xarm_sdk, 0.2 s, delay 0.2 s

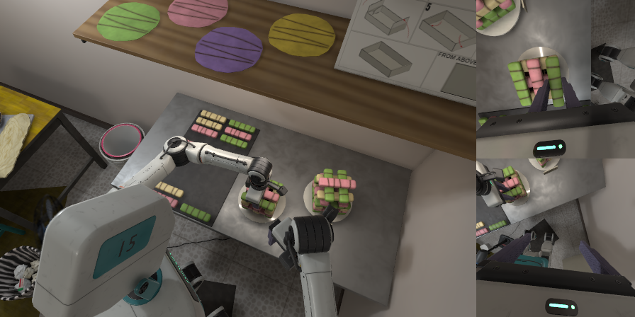R 384 -179 412, 0 0 -100, 0 -100 0, 128. L 501 84 125, 0 0 -100, -88 -48 0, 31. Base. Camera 212 -228 1175, 28 42 -86, 80 -60 -3
right.set_servo_cartesian([383.5, -179.5, 412.2, -179.8, 0.2, 0.0])
right.set_gripper_position(850)
left.set_servo_cartesian([500.9, 84.4, 124.9, -179.9, 0.0, -61.1])
left.set_gripper_position(208)
base.move(0.0, 0.0, 0.0)

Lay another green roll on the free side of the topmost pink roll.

right.set_servo_cartesian([383.5, -179.6, 412.2, -179.8, 0.2, 0.0])
left.set_servo_cartesian([500.8, 84.2, 104.0, -179.9, 0.0, -60.6])
left.set_gripper_position(205)
base.move(-0.2, 0.0, 0.0)
